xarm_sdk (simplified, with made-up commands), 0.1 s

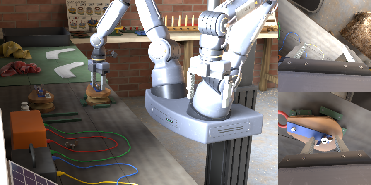R 245 -488 83, 0 0 -100, -27 96 0, 58. L 259 400 287, 0 0 -100, -39 92 0, 110. Base. Camera 1042 1470 695, -44 -85 -29, -89 45 3
right.set_servo_cartesian([244.7, -488.0, 83.1, 180.0, -0.1, -164.5])
right.set_gripper_position(447)
left.set_servo_cartesian([259.3, 400.4, 286.6, -180.0, -0.1, -157.1])
left.set_gripper_position(850)
base.move(0.0, 0.0, 0.0)

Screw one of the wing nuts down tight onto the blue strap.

right.set_servo_cartesian([244.2, -488.3, 83.6, 179.9, -0.2, -135.0])
left.set_servo_cartesian([259.2, 400.5, 286.6, -179.9, -0.1, -157.1])
